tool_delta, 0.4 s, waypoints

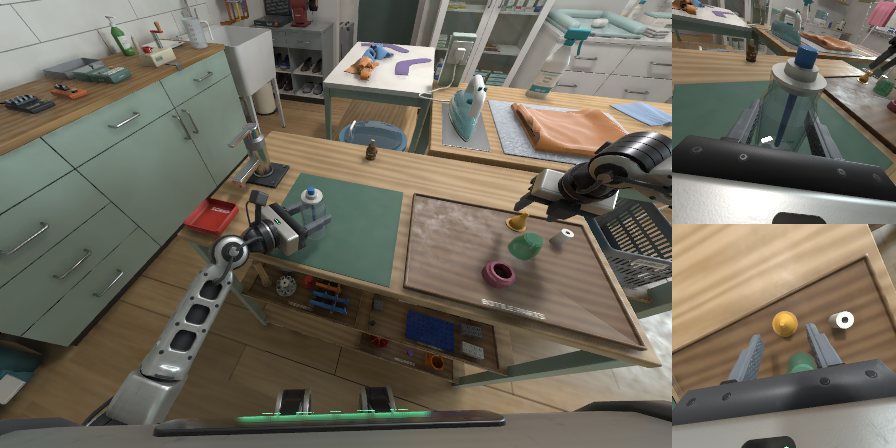R 457 380 344, 20 91 36, 87 0 -49, 56. L -45 392 353, 72 21 66, 68 0 -74, 57. Base. Camera 461, 0 78 63, 100 0 0

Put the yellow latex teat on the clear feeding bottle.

R500499506500500501500 L499500500500500500490 B500500500
